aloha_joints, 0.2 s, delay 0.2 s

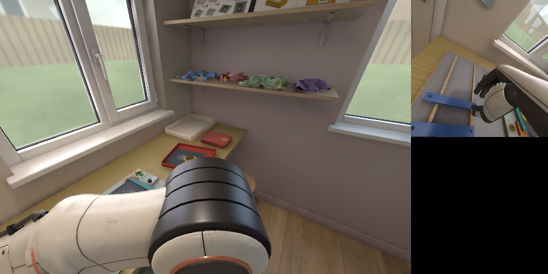R joints -49 -1 118 -58 52 65, 479 337 903, 5 2 -100, 100 -4 5, 32, tips 21 40 177, 34 93 178, 9 93 178, -14 57 94, -30 56 85. Torso joints 359. Base. Camera 7 96 1452, 64 -59 -49, -68 -73 0
[-0.858, -0.025, 2.056, -1.013, 0.904, 1.141, 0.23, 0.021, 0.040, 0.177, 0.034, 0.093, 0.178, 0.009, 0.093, 0.178, -0.014, 0.057, 0.094, -0.030, 0.056, 0.085, 0.359, 0.000, 0.000, 0.000]

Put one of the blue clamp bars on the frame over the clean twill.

[-0.867, 0.029, 2.049, -0.835, 0.678, 0.956, 0.23, 0.021, 0.040, 0.177, 0.034, 0.093, 0.178, 0.009, 0.093, 0.178, -0.014, 0.058, 0.093, -0.030, 0.056, 0.084, 0.359, 0.000, 0.000, 0.000]
